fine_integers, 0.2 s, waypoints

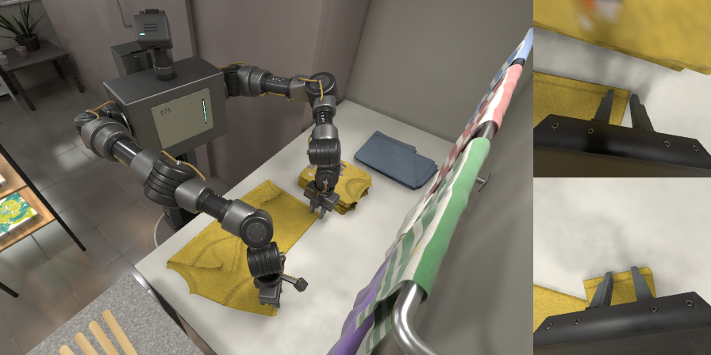R 735 -104 836, 17 13 -98, 62 -79 0, 32. L 608 211 834, 0 0 -100, 99 14 0, 29. Base. Camera 929 -361 1649, -50 48 -72, 66 75 4
73482,-10364,83583,-28905,-9997,-3150,3215,60843,21127,83432,20595,23690,13,2879,0,0,0

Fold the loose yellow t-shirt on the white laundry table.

73534,-10359,83180,-28905,-10001,-3077,3218,60932,21117,83043,20596,23693,-4,2909,3,0,-4
